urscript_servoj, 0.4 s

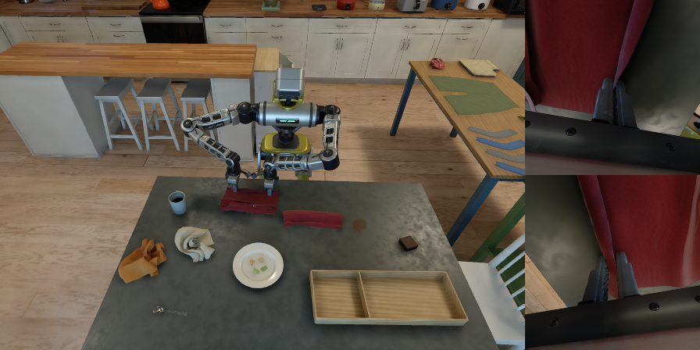R joints 67 74 -97 134 -115 74 -22, 279 -264 13, 0 0 -100, 100 -8 0, 12. L joints 81 -1 -107 100 78 -75 10, 298 -76 13, 1 0 -100, -100 8 -1, 2. Torso joints 357. Base. Camera 1450 -19 1210, -73 -6 -68, -7 100 -1
servoj([1.1743, 1.2917, -1.6953, 2.3333, -2.0074, 1.2921, -0.3838]) # right
rq_move(227) # right
servoj([1.4220, -0.0162, -1.8716, 1.7440, 1.3551, -1.3075, 0.1662]) # left
rq_move(250) # left
set_torso([0.357])
set_base([0.000, 0.000, 0.0000])

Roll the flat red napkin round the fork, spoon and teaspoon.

servoj([1.1711, 1.2898, -1.6976, 2.3308, -2.0121, 1.2888, -0.3827]) # right
rq_move(241) # right
servoj([1.4186, -0.0150, -1.8766, 1.7396, 1.3519, -1.3045, 0.1627]) # left
rq_move(255) # left
set_base([0.000, 0.000, -0.0003])
